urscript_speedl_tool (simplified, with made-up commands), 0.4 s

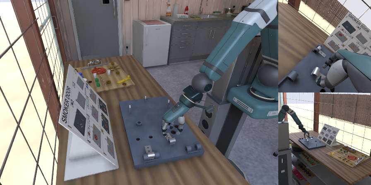R 142 512 500, 5 100 -8, -97 3 -23, 21, tips 15 22 124, 16 72 125, 6 43 74. Base. Camera 581, 1 53 85, 100 -1 0

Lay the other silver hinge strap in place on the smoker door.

speedl(in_tool([0.013, 0.005, -0.006, -0.06, 0.04, 0.02]), a=5)
rq_move(221)
set_thumb([0.000, 0.014, -0.002])
set_index([0.000, -0.013, -0.002])
set_middle([0.000, 0.001, -0.003])
set_base([0.000, 0.000, 0.000])
